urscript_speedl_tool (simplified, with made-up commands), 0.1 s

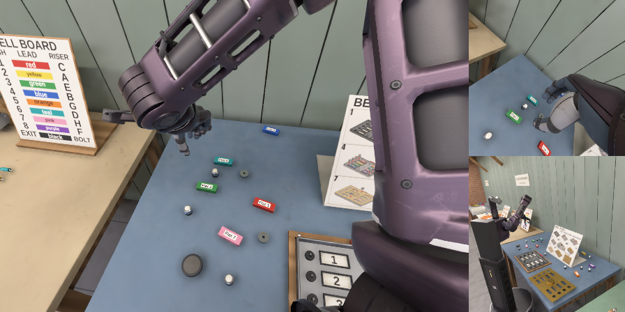R -93 330 322, 0 100 -1, 16 1 99, 36, tips 13 15 104, 20 64 105, 5 63 105, -8 34 56, -18 33 50. Base. Camera 564, 0 76 65, 100 0 0

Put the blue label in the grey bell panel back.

speedl(in_tool([-0.085, 0.206, 0.103, 0.00, 0.01, 0.10]), a=5)
rq_move(141)
set_thumb([0.000, 0.000, 0.000])
set_index([0.000, 0.000, 0.000])
set_middle([0.000, 0.000, 0.000])
set_ring([0.000, 0.000, 0.000])
set_little([0.000, 0.000, 0.000])
set_base([0.000, 0.000, 0.00])
